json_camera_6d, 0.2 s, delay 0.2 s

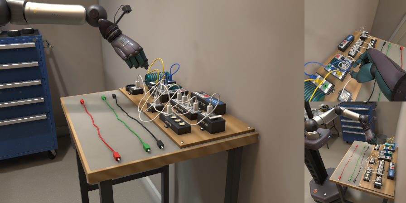R -32 -130 1037, 42 66 62, 56 35 -75, 3, tips 15 34 124, 16 60 125, 6 43 74, -10 41 65, -21 39 59. Base. Camera 1190, -2 -94 -34
{"arm": {"position": [-0.032, -0.130, 1.037], "rotation": [0.712, -0.666, 0.223, 0.561, 0.348, -0.751], "gripper": 0.003, "thumb": [0.015, 0.034, 0.124], "index": [0.016, 0.060, 0.125], "middle": [0.006, 0.043, 0.074], "ring": [-0.010, 0.041, 0.065], "little": [-0.021, 0.039, 0.059]}, "base": [0.000, 0.000, 0.000]}

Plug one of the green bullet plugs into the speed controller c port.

{"arm": {"position": [-0.050, -0.113, 0.976], "rotation": [0.645, -0.545, 0.535, 0.742, 0.279, -0.610], "gripper": 0.007, "thumb": [0.015, 0.031, 0.124], "index": [0.015, 0.063, 0.126], "middle": [0.006, 0.043, 0.075], "ring": [-0.010, 0.041, 0.067], "little": [-0.021, 0.039, 0.060]}, "base": [0.000, 0.000, 0.000]}
